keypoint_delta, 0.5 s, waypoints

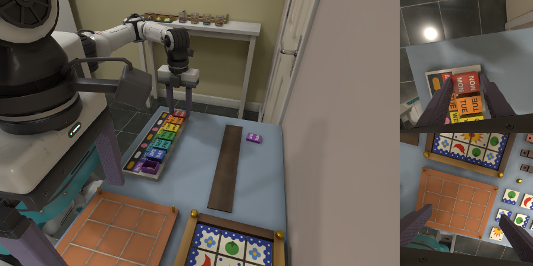R -134 281 168, 0 100 0, -14 0 -99, 128. L -61 464 708, 0 100 0, 97 0 -24, 52. Base. Camera 504, 2 62 78, 100 -3 0

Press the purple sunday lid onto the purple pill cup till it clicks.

R500500500 L500493500508501498494501502 B500500500
